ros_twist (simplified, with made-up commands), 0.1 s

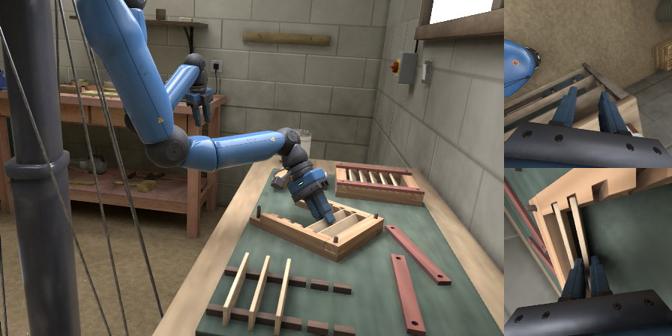R 594 -169 978, 40 -51 -76, -47 60 -65, 14. L 314 502 1091, 16 19 -97, 76 60 25, 37. Base. Camera 240 -1047 1388, 17 94 -30, 99 -16 6

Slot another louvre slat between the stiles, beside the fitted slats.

right_twist: {linear: {x: -0.021, y: 0.023, z: 0.034}, angular: {x: 0.00, y: 0.00, z: 0.00}}
right_gripper: {position: 0.014}
left_twist: {linear: {x: 0.000, y: 0.000, z: 0.000}, angular: {x: 0.00, y: 0.00, z: 0.00}}
left_gripper: {position: 0.037}
cmd_vel: {linear: {x: 0.000, y: 0.000}, angular: {z: 0.00}}
